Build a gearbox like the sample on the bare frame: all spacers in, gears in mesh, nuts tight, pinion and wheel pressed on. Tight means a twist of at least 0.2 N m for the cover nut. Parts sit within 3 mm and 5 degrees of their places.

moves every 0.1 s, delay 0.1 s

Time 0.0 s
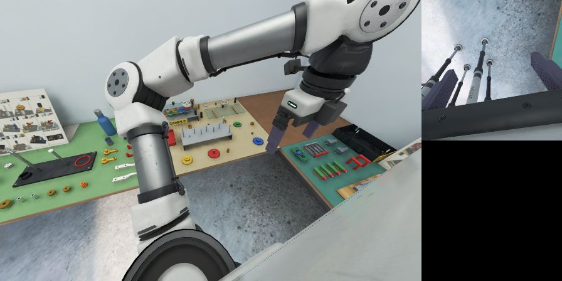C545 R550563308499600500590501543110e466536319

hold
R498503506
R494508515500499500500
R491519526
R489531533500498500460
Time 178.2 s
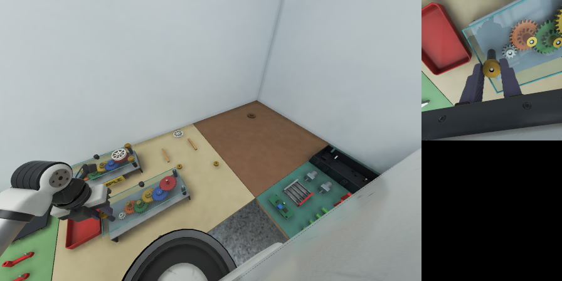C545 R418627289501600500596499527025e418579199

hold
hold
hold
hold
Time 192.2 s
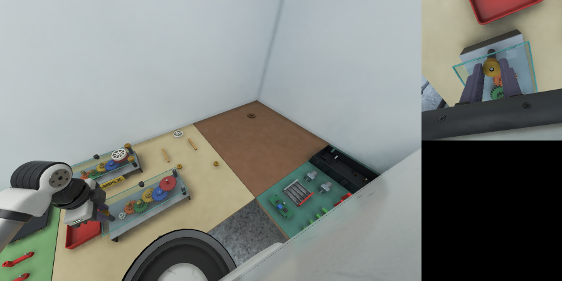C545 R418627289501600500468500595025e418577199

R500500499500555500500
R500500499500556500500
R500500499500556500500e500499500
R500500499500555500500e501492499
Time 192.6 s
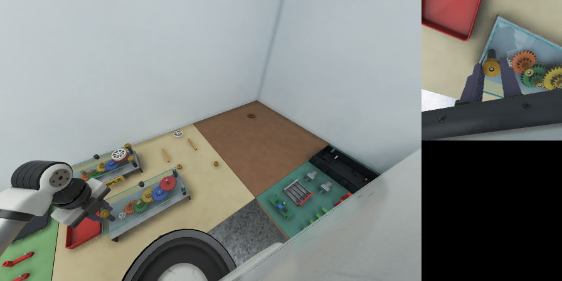C545 R418627289501600500538500592024e418580200

R500500499500555500500
R500500499500551500514
R500500499500532500509
R500500499500512500500
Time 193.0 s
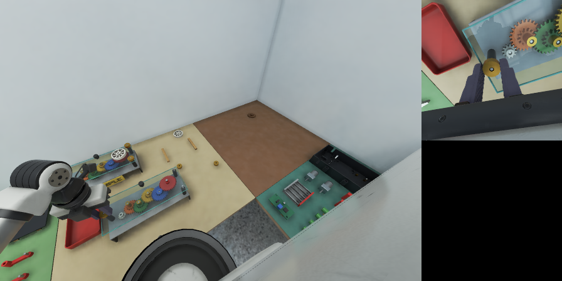C545 R418626289501600500596499527024e418578199

hold
hold
hold
hold
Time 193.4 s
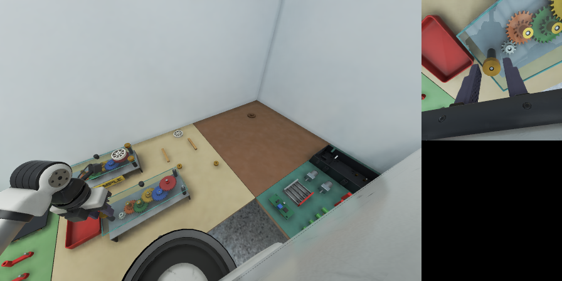C545 R418626289501600500599499516034e418579199

hold
R500500500500477500500
R500500500500454500500
R500500500500446500500
R500499500500445500500
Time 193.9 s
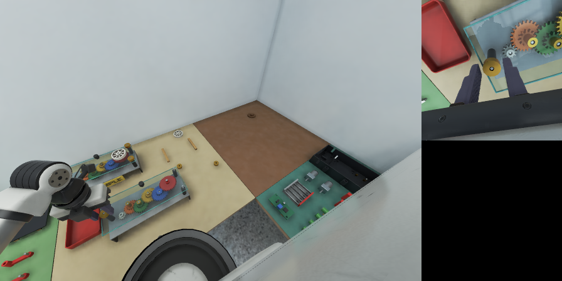C545 R418626289501600500588499548034e418577199

R500500500500445500500
R500500500500445500500
R500500501500445500500
R500500500500445500500
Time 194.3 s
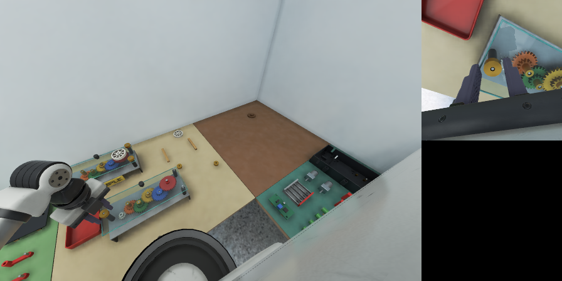C545 R418626289501600500525500597034e419573199

R500500500500445500500
R500500500500445500500
R500500500500445500500
R500500500500445500500
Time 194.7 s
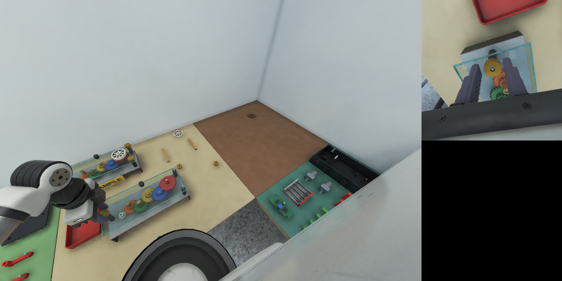C545 R418626289501600499446501584034e419569199

R500499500500445500500
R500499500500445500500
R500500500500445500500
R500500500500444500500
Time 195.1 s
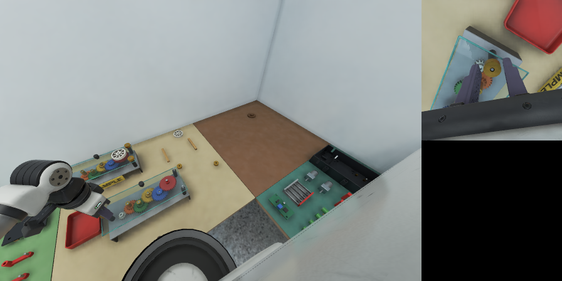C545 R418626289501600499404501528034e420563199

R500500500500444500500
R500500500500445501500
R500500500500445501500
R500500500500445500500e503488501
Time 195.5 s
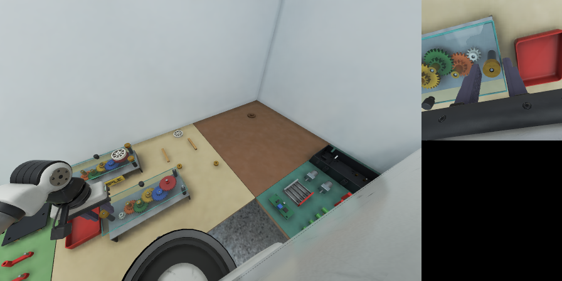C545 R418626289501600499420500440034e422557200

R500500501501445500500
R500500500500445500500e502492501
R500500500500445500500e499502500
R500500500500445500500
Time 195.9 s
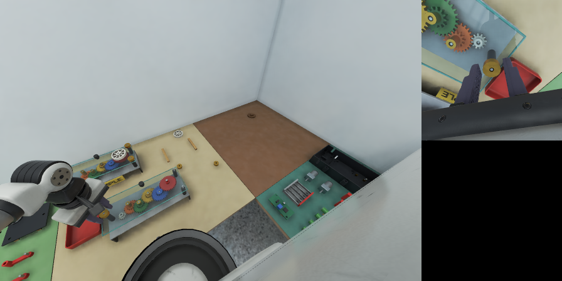C545 R418626289501600500490500401034e423552200

R500500500500445500500e501496501
R500500500500445500500e499505499
R500500500500445500500
R500500500500449500500e502492502
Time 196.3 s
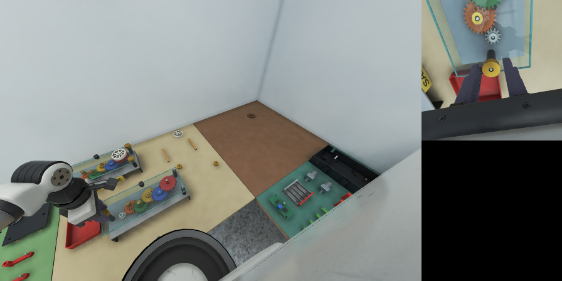C545 R418626289501600500566499425034e423553200

R500499500500468500500
R500500500500488500500
hold
R500500500500500500467
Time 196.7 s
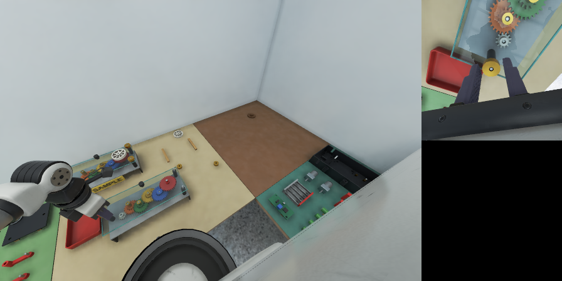C545 R418626289501600500594499465033e423550201

hold
hold
hold
hold
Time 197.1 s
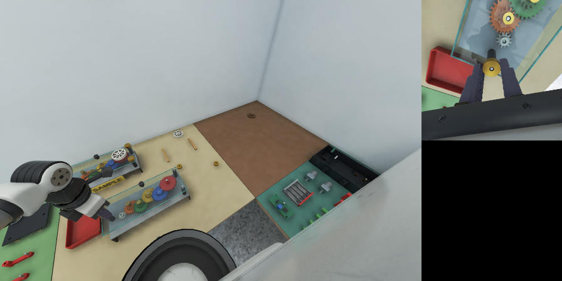C545 R418626289501600500594499465025e423550200

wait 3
R500500500500522500500
R500500500500544500500
R501500500500552500500
R501500500500553500500e495519499
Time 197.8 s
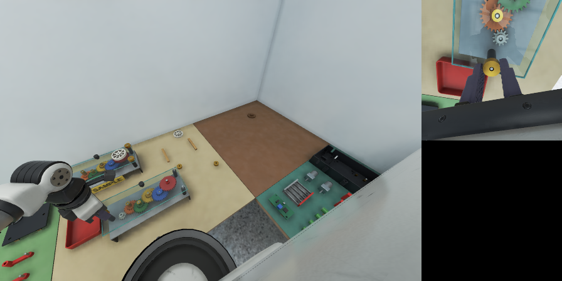C545 R418626289501600500578499438024e423553200

R501500500500553500500
R501500500500553500500
R501500499500553500500
R501500499500552500500
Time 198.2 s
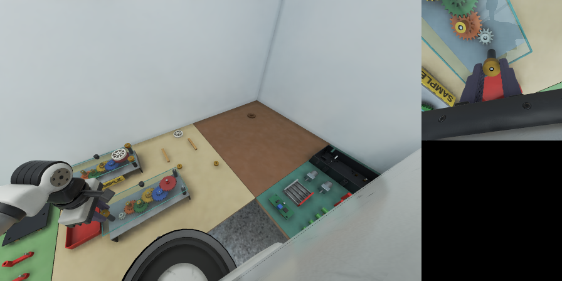C545 R418626289501600500511500401024e421559199

R501500499500552499500
R501500499499553499500
R501500499499553500500e497514499
R501500499500553500500
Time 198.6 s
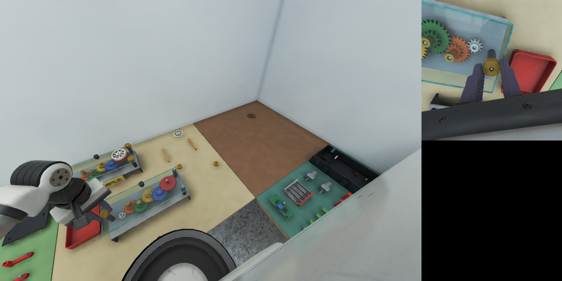C545 R418626289501600500438500422024e420564199

R501500499500553500500
R501500498499553500500
R501500498499553500500
R501500498499552500500
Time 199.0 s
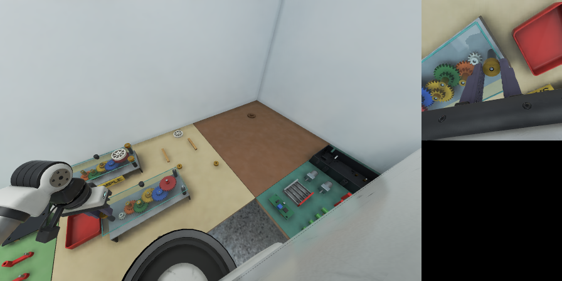C545 R418626289501600500401501489024e419569199

R500500498499552500500
R500500498499553500500e498512502
R500500498499553500500
R500500498500553500500
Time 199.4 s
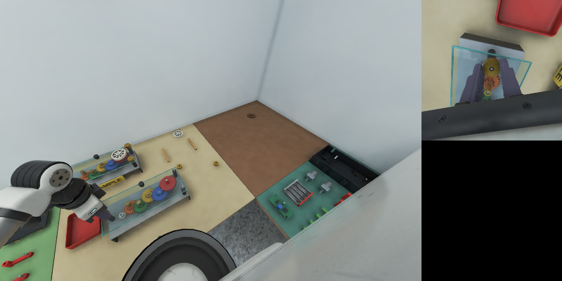C545 R418626289501600500422501563024e419574199

R500500498500553500500
R500500498499553500500
R500500499499552500500
R500500499500550500500
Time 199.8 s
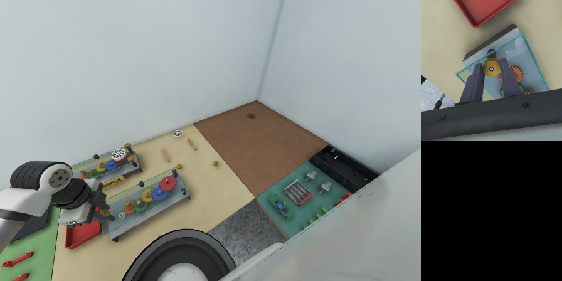C545 R418626289501600500490500599024e418577199

R500500499500537500500
R500500499500523500500
R500500499500517500500
R500500499500516500500
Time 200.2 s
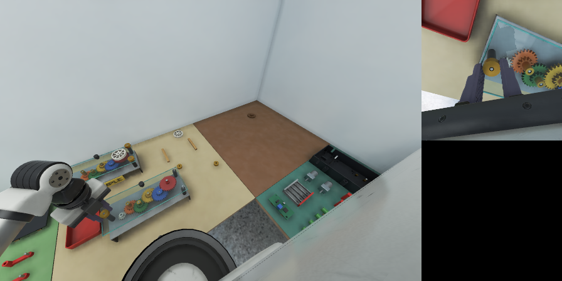C545 R418626289501600500541500591024e418579199

R500500499500515500500
R500500499500515500500
R500500499500515500500
R500500499500515500500e501493499
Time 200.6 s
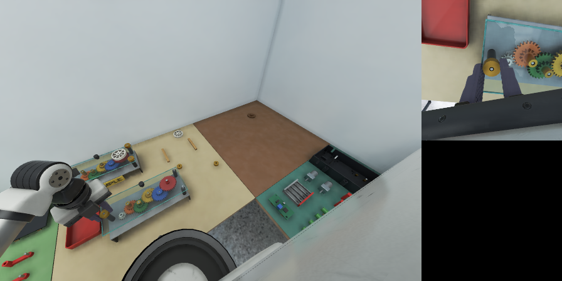C545 R418626289501600500564499577024e418580200

R500500499500516500500e502486497
R500500499500516500500
R500500500500515500500
R500500500500515500500
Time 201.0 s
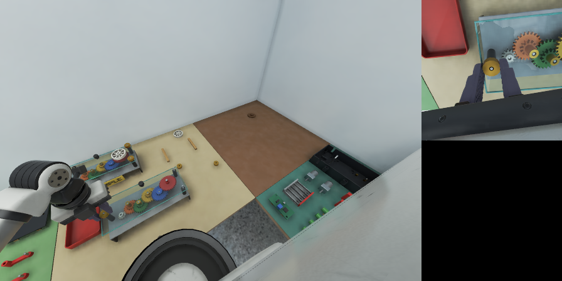C545 R418626289501600500580499560024e418576199

R500500500500516500500
R500500500500515500500
R500500500500512500500
R500500500500508500500
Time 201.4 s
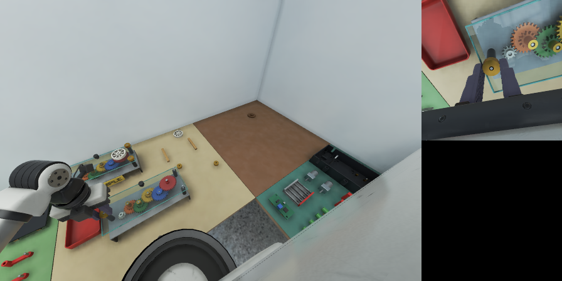C545 R418626289501600500591499542024e418577199

R500500500500499500500
hold
hold
hold
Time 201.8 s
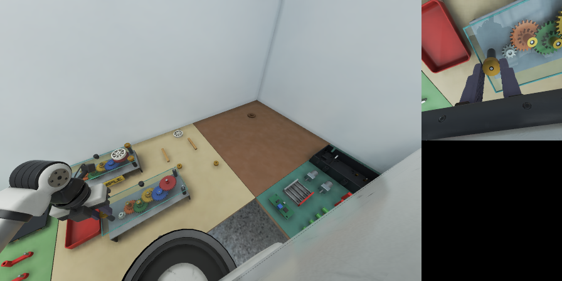C545 R418626289501600500592499538024e418577199

hold
R500500500500499500515
R500500500500499500510
hold
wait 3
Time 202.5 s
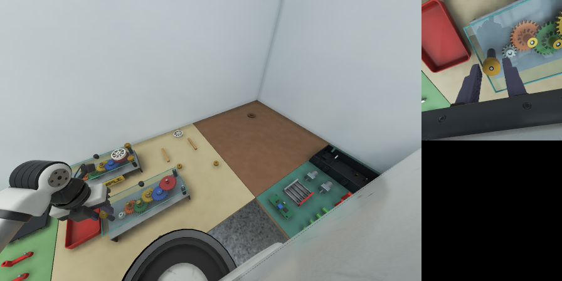C545 R418626289501600500592499539034e418577199

hold
hold
R502487501500498500500
R505474504500496500500
R518473513500491500500
